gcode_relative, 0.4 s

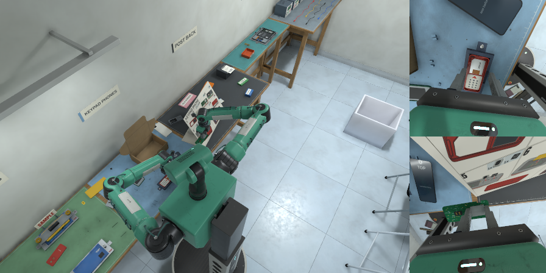R 413 -516 149, -1 0 -100, 6 -100 0, 32. L 451 -169 50, 0 1 -100, -100 -5 0, 54. Base. Camera -298 387 1622, 38 -48 -79, -80 -59 -2

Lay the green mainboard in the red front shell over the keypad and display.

T1 G91 G1 X-0.2 Y90.7 Z-19.6 A0.0 B-0.4 C-0.8 S30.1
T2 G91 G1 X-33.9 Y85.9 Z39.0 A-0.4 B-0.1 C29.4 S60.5
